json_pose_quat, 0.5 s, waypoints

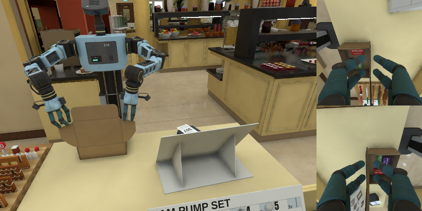R 597 -151 1032, 0 21 -98, -100 0 0, 18, tips 18 -17 131, 19 17 131, -19 17 131, -19 -17 131. L 597 156 1035, 0 -21 -98, 100 0 0, 17, tips 18 17 131, 19 -16 131, -19 -16 131, -19 17 131. Base. Camera 1434 212 1491, -89 10 -44, 13 99 -3
{"right": {"position": [0.597, -0.151, 1.032], "rotation": [0.072, -0.704, 0.703, 0.074], "gripper": 0.018, "thumb": [0.018, -0.017, 0.131], "index": [0.019, 0.017, 0.131], "middle": [-0.019, 0.017, 0.131], "ring": [-0.019, -0.017, 0.131]}, "left": {"position": [0.597, 0.156, 1.035], "rotation": [0.075, 0.704, 0.702, -0.075], "gripper": 0.017, "thumb": [0.018, 0.017, 0.131], "index": [0.019, -0.016, 0.131], "middle": [-0.019, -0.016, 0.131], "ring": [-0.019, 0.017, 0.131]}, "base": [0.000, 0.000, 0.000]}

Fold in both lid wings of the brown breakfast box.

{"right": {"position": [0.599, -0.145, 1.004], "rotation": [0.070, -0.702, 0.704, 0.076], "gripper": 0.000, "thumb": [0.018, -0.008, 0.131], "index": [0.019, 0.008, 0.131], "middle": [-0.019, 0.006, 0.131], "ring": [-0.019, -0.008, 0.131]}, "left": {"position": [0.598, 0.151, 1.007], "rotation": [0.072, 0.701, 0.705, -0.076], "gripper": 0.000, "thumb": [0.018, 0.007, 0.131], "index": [0.019, -0.005, 0.131], "middle": [-0.019, -0.005, 0.131], "ring": [-0.019, 0.006, 0.131]}}
